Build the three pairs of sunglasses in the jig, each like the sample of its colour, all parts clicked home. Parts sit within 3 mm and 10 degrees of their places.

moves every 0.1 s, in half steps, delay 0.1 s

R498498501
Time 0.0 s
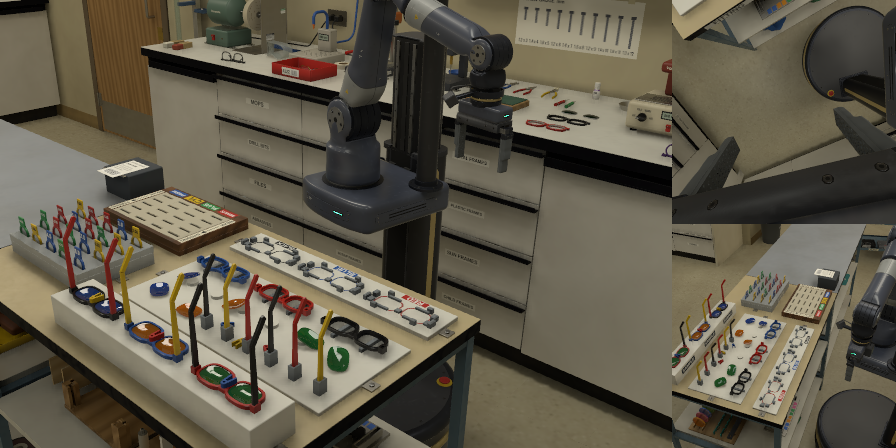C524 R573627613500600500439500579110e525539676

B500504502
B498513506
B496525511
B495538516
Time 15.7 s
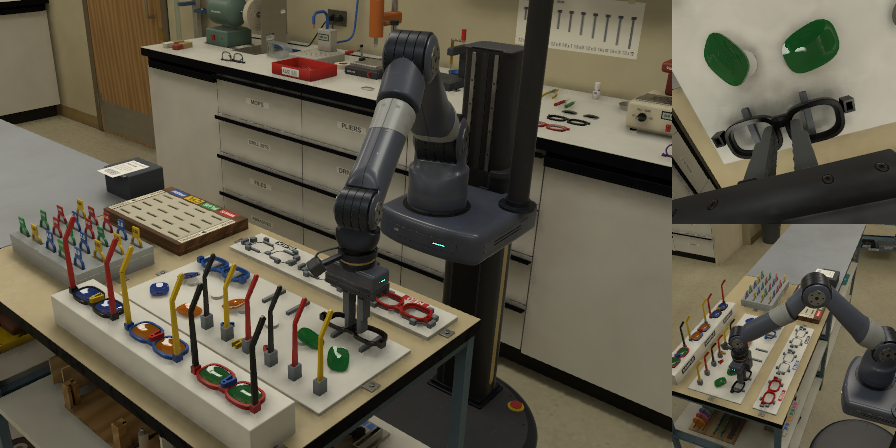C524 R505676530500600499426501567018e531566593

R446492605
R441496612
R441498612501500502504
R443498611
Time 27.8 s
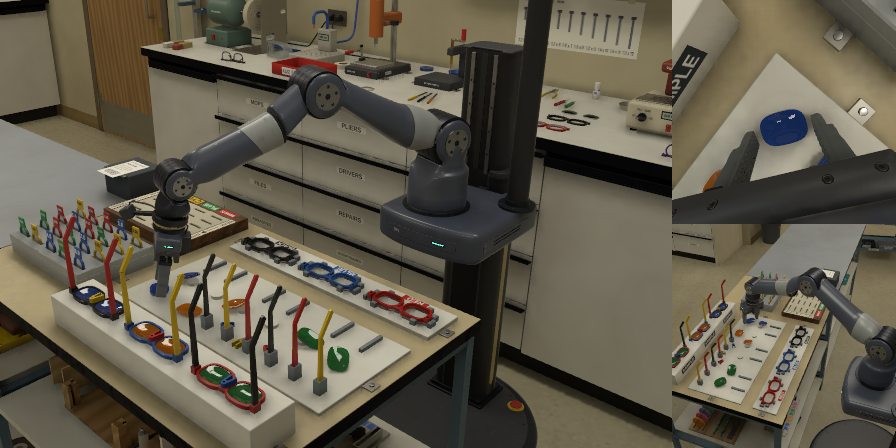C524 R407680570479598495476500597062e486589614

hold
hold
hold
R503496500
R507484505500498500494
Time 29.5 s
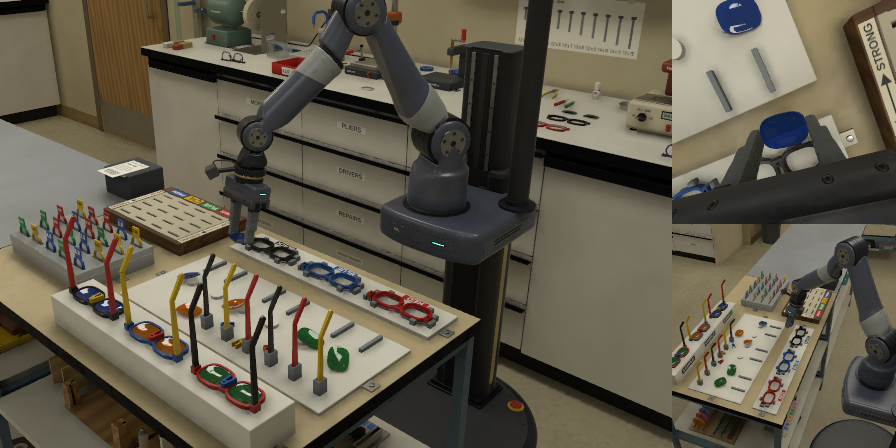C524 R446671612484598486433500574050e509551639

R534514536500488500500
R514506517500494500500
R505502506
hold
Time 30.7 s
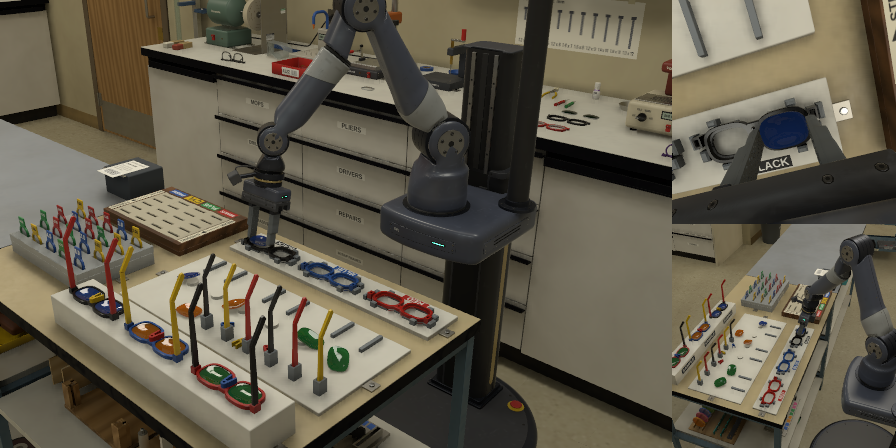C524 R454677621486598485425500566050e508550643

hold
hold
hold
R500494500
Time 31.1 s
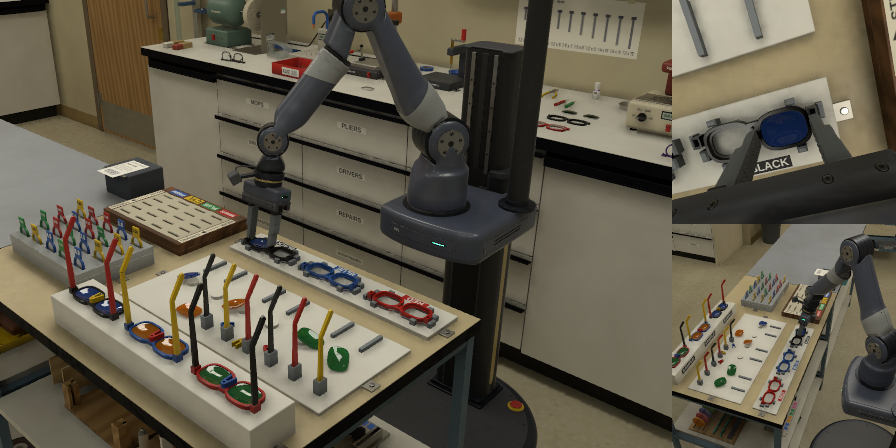C524 R454677621486598484425500566057e508550643

R500490500502500499464
R502492499509500492500
R503496500517500486500
R500498500521500482500
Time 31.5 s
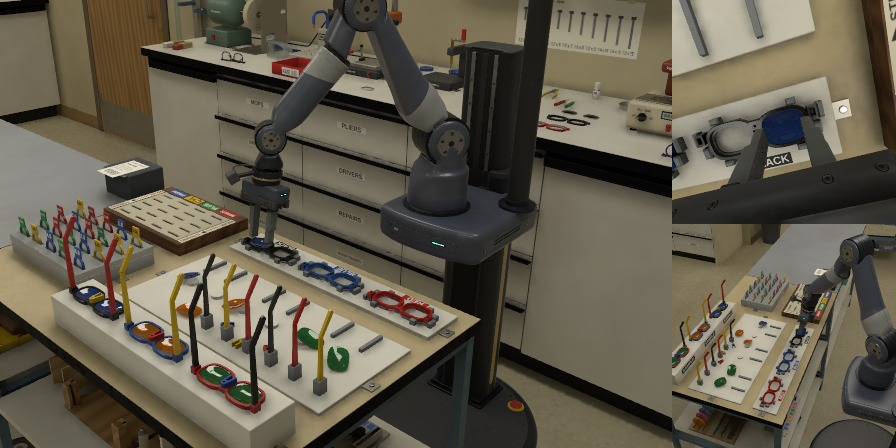C524 R454676621490599488425500566035e508550642

R498500501520500483500
R501512502512500490500
R501522502505500496500
R501516502
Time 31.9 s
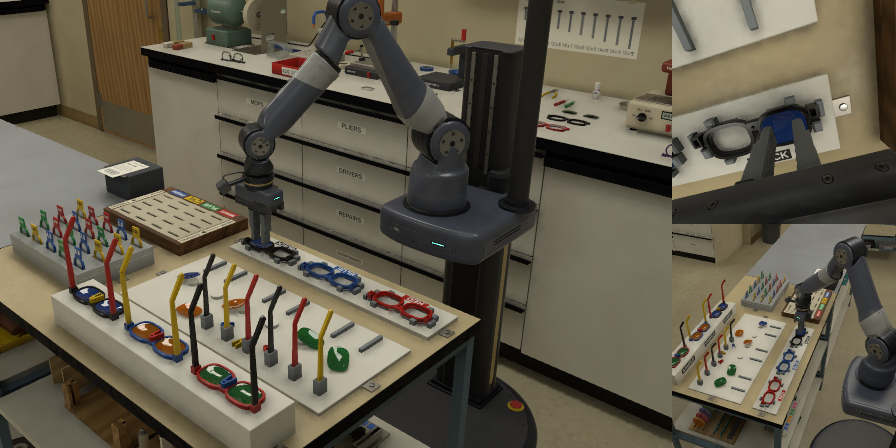C524 R454678621500600500425501566021e505553639

hold
hold
hold
R501516502
R501526502
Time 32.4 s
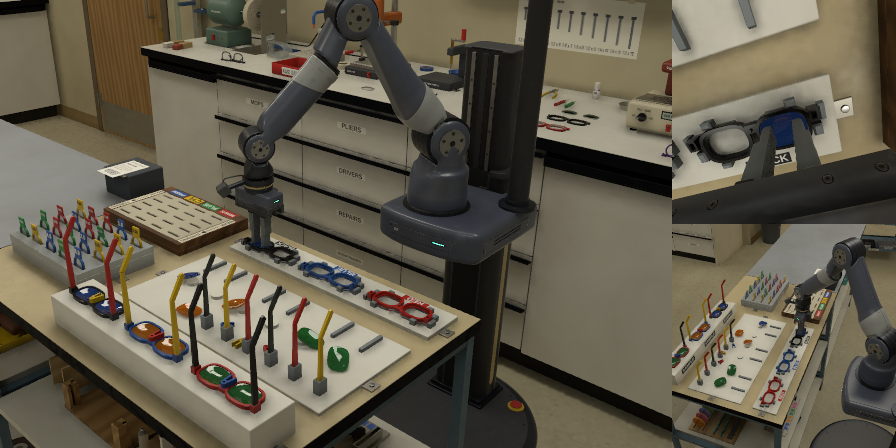C524 R454679621500600500425500566021e504554638

R501530502
R501530502
R501522502
R501514502
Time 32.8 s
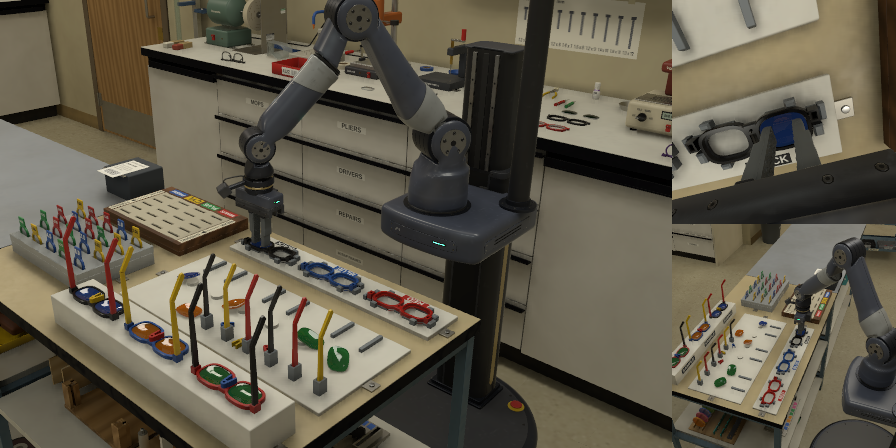C524 R454679621500600500425500566021e503555638

R501512502
hold
hold
R501490502
R497472497499504498526
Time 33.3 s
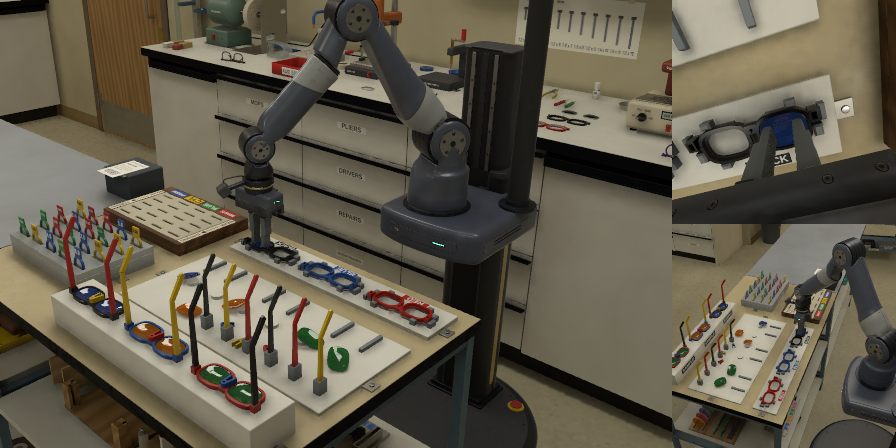C524 R454679621500600500425500566021e504555638

R480470480497526497500
R463482463492550494500
R452492451491564489500
R448496450491566489500
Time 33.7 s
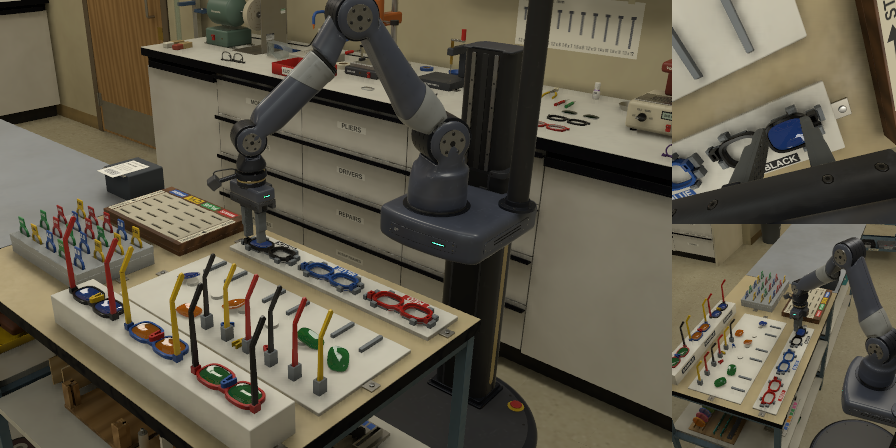C524 R449674617503600497439504579043e503555638

R447498445491568487500
R447498445493570485500
R446498447494570484500
R448498447494568481500
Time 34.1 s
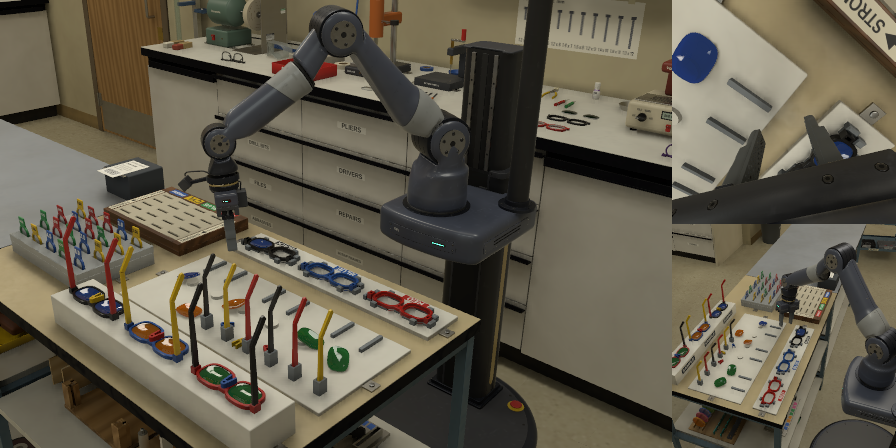C524 R438674605509599488487513598047e495563634

R447498445494568481500
R448496447496568480500
R451496450497564479500
R455498457499558480500
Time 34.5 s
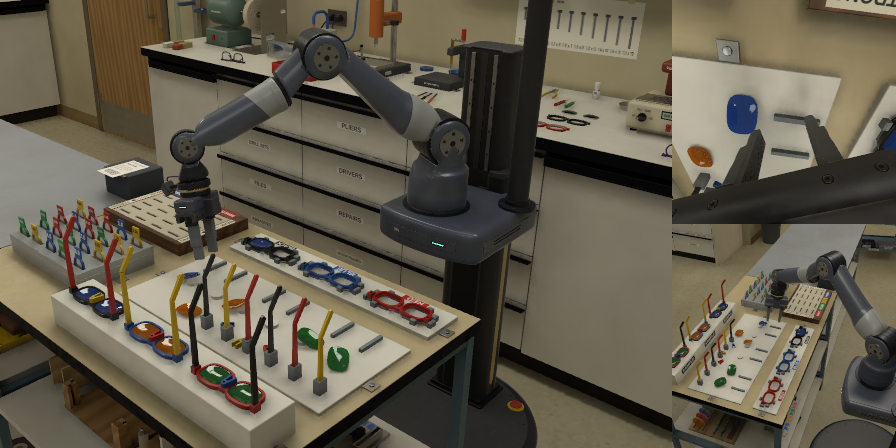C524 R426673593515596478539515591047e487575631

R467498468500542484500
R480498480499526490500
R492498491
R499498498500504500500
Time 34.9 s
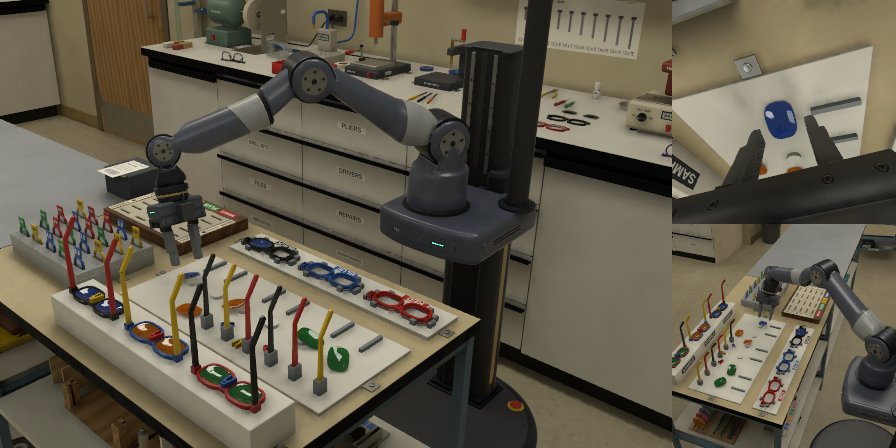C524 R418673586519594473568508573047e481585628

hold
hold
R505512496
R508526493500498503500
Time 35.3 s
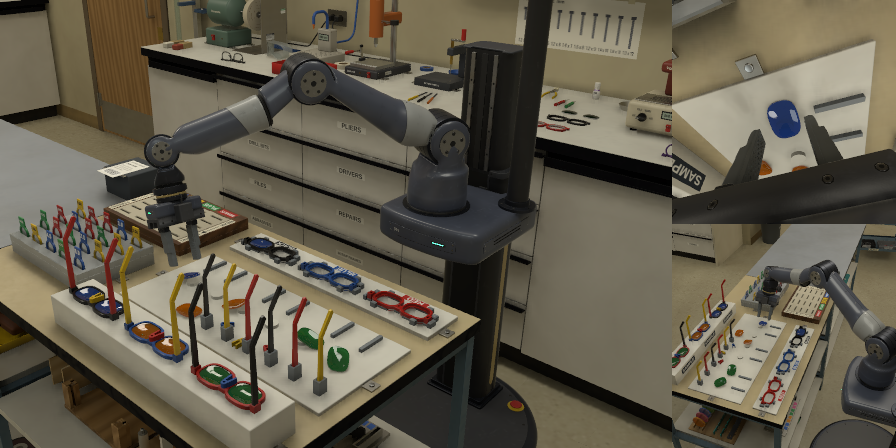C524 R418673585518594472569508572047e481586628

R508530493
R506524495
R505516496
R504506499500500500485
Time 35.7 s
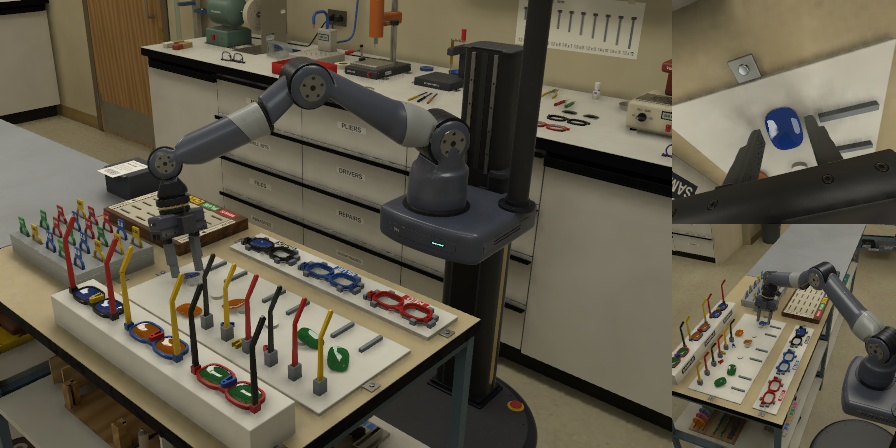C524 R419679583518595473568508572047e480588627

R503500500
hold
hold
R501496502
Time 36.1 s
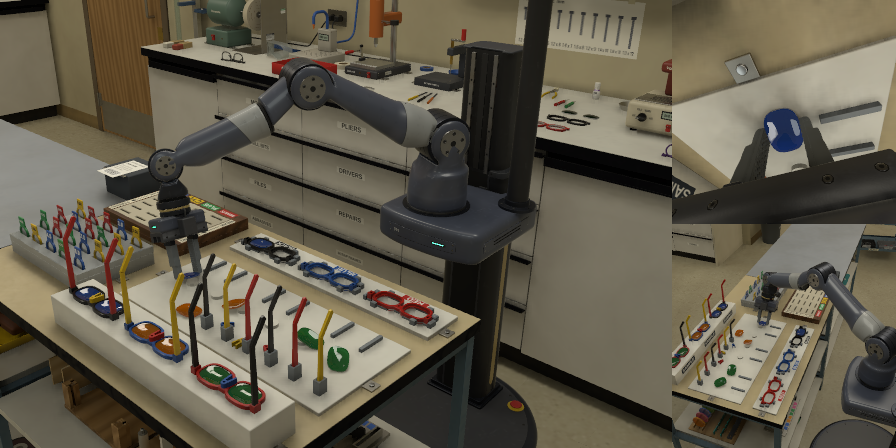C524 R419680583518595473568508572037e480588627

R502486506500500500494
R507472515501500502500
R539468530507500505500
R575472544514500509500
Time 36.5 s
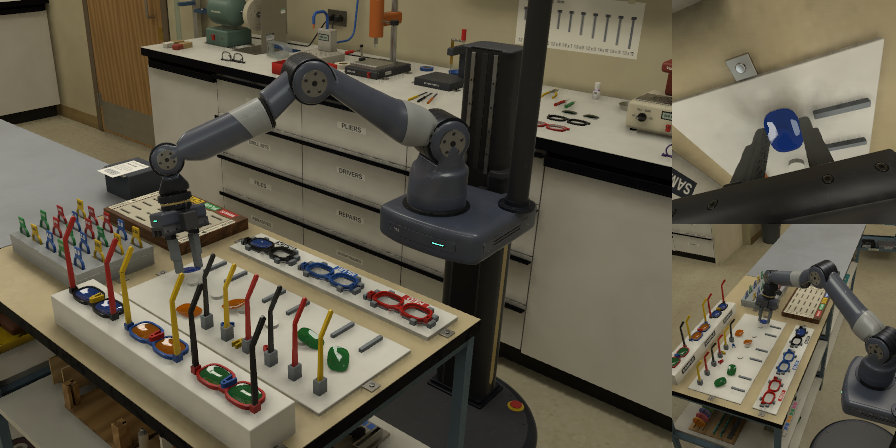C524 R421676585517595473568508572037e481585628

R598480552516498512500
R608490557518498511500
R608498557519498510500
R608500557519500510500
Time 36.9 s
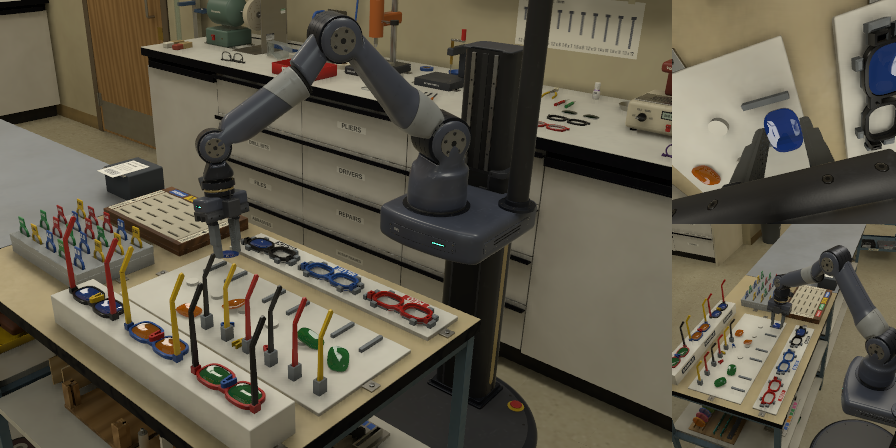C524 R442673597508599485567506574037e495565631

R602502554518500511500
R596504552516498510500
R570506538512498505500
R544504523508500503500
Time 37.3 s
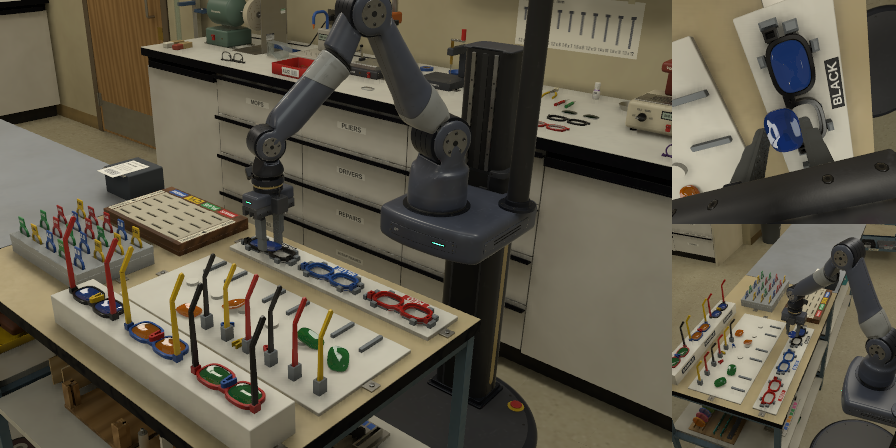C524 R462674607500600497566502575037e510552633

R520502511
hold
hold
hold
R501508502500502500500
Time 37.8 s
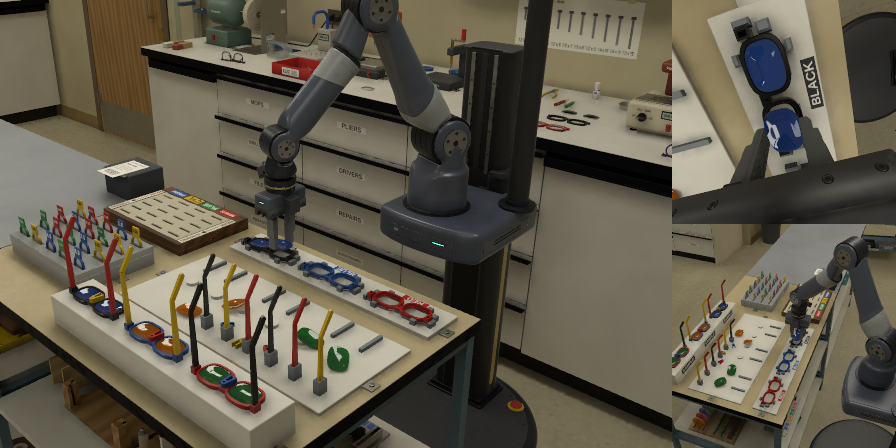C524 R466674610499600500567501575037e513549634

R501514502499504498500
R501516502
R500514500
R501508502
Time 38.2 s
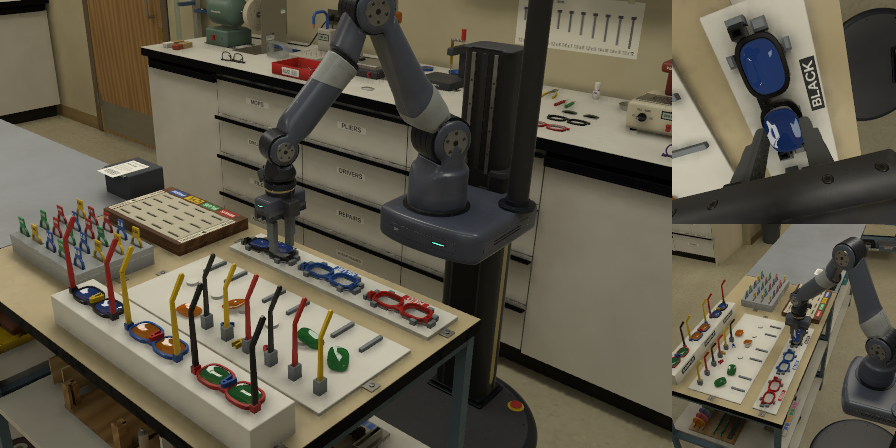C524 R466677610500600499568501573037e512551633

R501504502500500500510
R501502502500500500507
hold
hold
